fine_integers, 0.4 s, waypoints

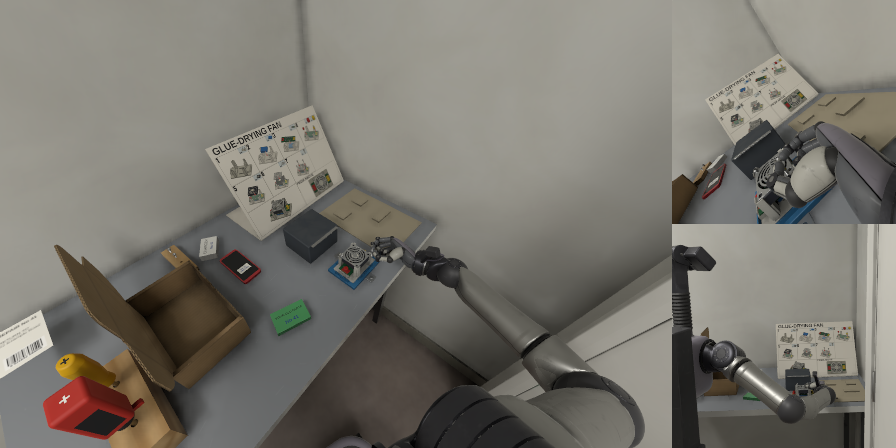R 463 -317 78, 37 92 -13, 92 -38 -7, 0, tips 15 30 90, 16 46 91, 6 37 56, -8 35 50. Base. Head -27 44. Camera 122 -40 595, 64 -33 -70, -46 -89 0
46264,-31666,7820,-16247,-10177,-13535,0,1493,2951,9028,1560,4619,9134,554,3664,5565,-831,3482,4983,0,0,0,-4771,7698

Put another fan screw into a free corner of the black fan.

47255,-31663,7410,-16250,-10174,-13532,26,1537,3208,8928,1651,4414,9011,549,3666,5557,-829,3484,4974,3,8,-3,-4768,7699
